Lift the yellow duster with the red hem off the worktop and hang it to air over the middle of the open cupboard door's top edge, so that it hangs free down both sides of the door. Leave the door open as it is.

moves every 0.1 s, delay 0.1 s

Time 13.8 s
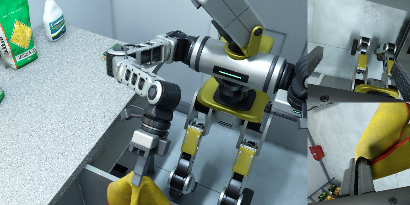C545 R492681360472577443534564569003e477664452 L587679395500600500410500544110e653650404

hold
hold
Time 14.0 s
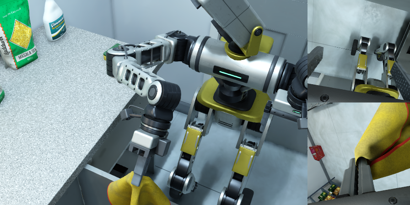C545 R492681360472577443534564569003e477664452 L587679395500600500410500544110e653650404

hold
hold
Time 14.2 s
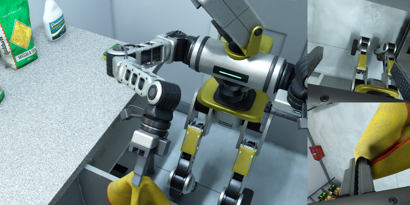C545 R492681360472577443534564569003e477664452 L587679395500600500410500544110e653650404

hold
hold
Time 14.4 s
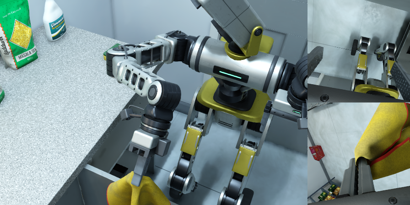C545 R492681360472577443534564569003e477664452 L587679395500600500410500544110e653650404

hold
hold
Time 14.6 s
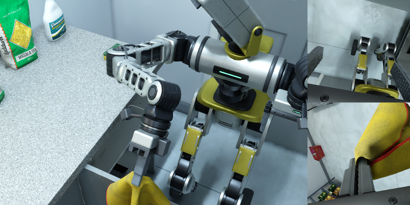C545 R492681360472577443534564569003e477664452 L587679395500600500410500544110e653650404

hold
hold
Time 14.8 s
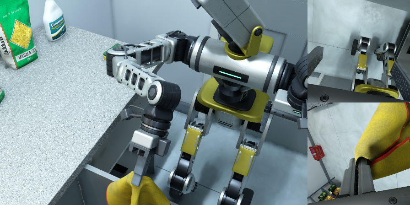C545 R492681360472577443534564569003e477664452 L587678395500600500410500544110e653650404

hold
hold
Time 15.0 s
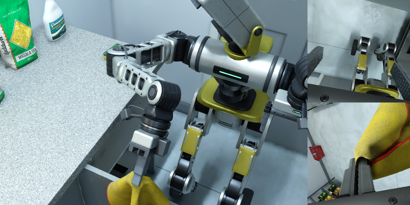C545 R492681360472577443534564569003e477664452 L587679395500600500410500544110e653650404

hold
hold
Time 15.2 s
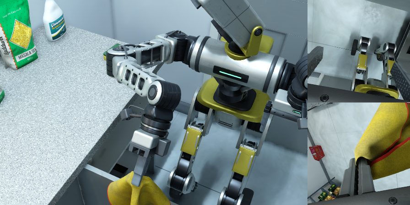C545 R492681360472577443534564569003e477664452 L587678395500600500410500544110e653650404

hold
hold
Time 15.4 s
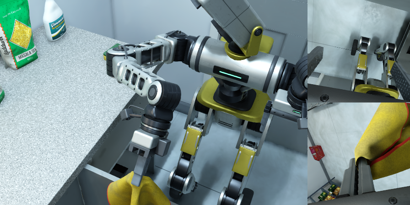C545 R492681360472577443534564569003e477664452 L587679395500600500410500544110e653650404

hold
hold
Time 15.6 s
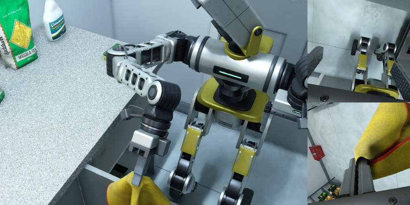C545 R492681360472577443534564569003e477664452 L587678395500600500410500544110e653650404

hold
R502512503
R503525506501500500500
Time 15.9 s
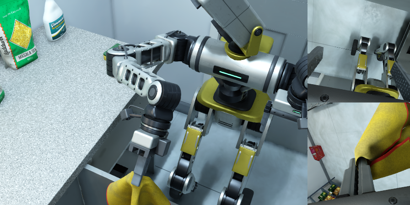C545 R492685361472577443534564569003e476665452 L587678395500600500410500544110e653650404

R504537509502500499500
R506543512503500498500
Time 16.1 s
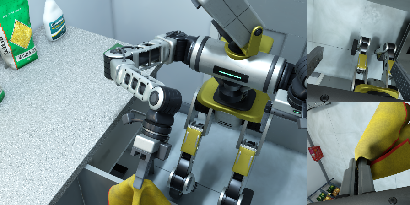C545 R493691363473578444535563570003e473668453 L587679395500600500410500544110e653650404

R509545517503500498500
R512542523503500498500
